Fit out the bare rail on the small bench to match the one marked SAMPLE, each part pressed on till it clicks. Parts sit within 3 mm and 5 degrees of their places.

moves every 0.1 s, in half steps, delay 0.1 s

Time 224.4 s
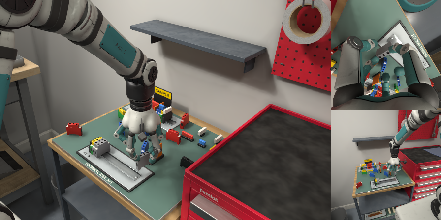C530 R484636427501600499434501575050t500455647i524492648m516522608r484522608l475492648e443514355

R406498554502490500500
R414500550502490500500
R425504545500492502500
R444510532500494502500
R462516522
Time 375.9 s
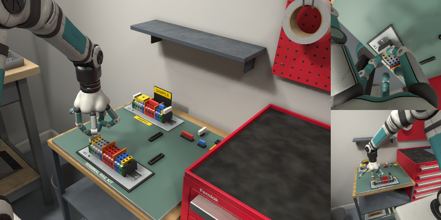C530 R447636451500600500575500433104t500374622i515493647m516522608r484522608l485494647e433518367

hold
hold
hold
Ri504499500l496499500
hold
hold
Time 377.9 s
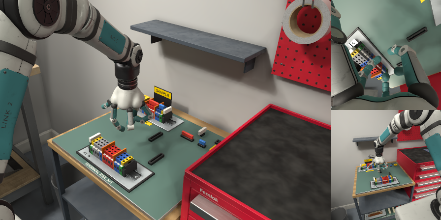C530 R476636459497600505575505434102t500377624i519494647m516522608r484522608l481494647e444523372

R611514525508500501500
R611514525506500502500
R611514525506500500500
R611516525508500501500
R603516523508500501500
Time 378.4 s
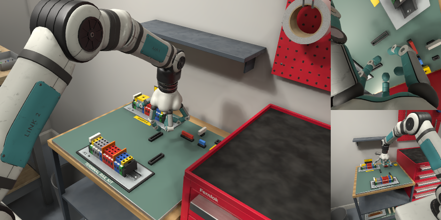C530 R506640467495599510575510434102t500377624i519494647m516522608r484522608l481494647e459535380

R593516518506500500500
R569520515504500500500
R544522509
R520514503502500500500
hold
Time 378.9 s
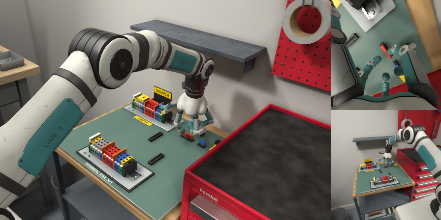C530 R525646472494599514575514435102t500377624i519494647m516522608r484522608l481494647e471550385

hold
R500498498
hold
hold
hold
R500508496t500497497
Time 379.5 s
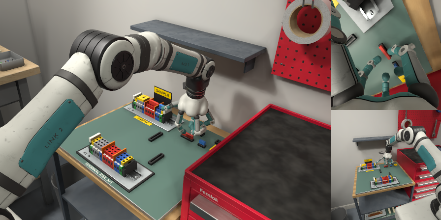C530 R525646472494599514574514435102t500377624i519494647m516522608r484522608l481494647e472551385

R500518496
R500522498t500498498
R502518498t500500501
R500512498
Rt500501501
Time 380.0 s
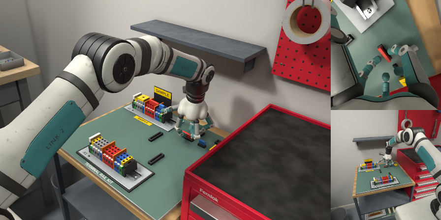C530 R525651472494599514574514435104t500374621i519494647m516522608r484522608l481494647e472552386

Rt500501501
hold
Rt500499500i496501500l504501500
hold
Rt500499499i496501500l504501500
Rt500500499i496501500l504501500
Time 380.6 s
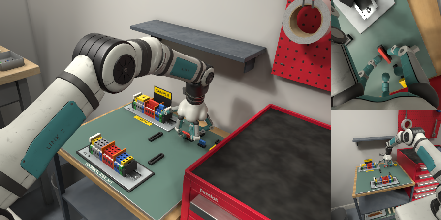C530 R525651472494599514574514435102t500377624i516494647m516522608r484522608l484495647e472553386

Rt500503502i496502500l504501500
Rt500500499i496502500l504501500
Rt500497497i496501500l504501500
Rt500497498i496501500l504501500
Rt500497497i496501499l504502499
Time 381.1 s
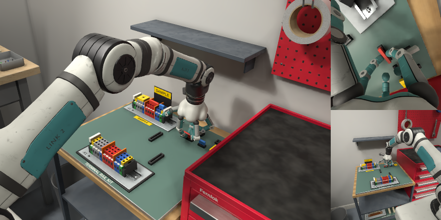C530 R525651472494599514574514435099t500381628i512496647m516522608r484522608l488496647e472553386

Rt500497497i496501499l505502499
Rt500496497l505502498
Rt500497497i496501499l506502497
Rt500497497l508503496
R502496498i495501498l509502495
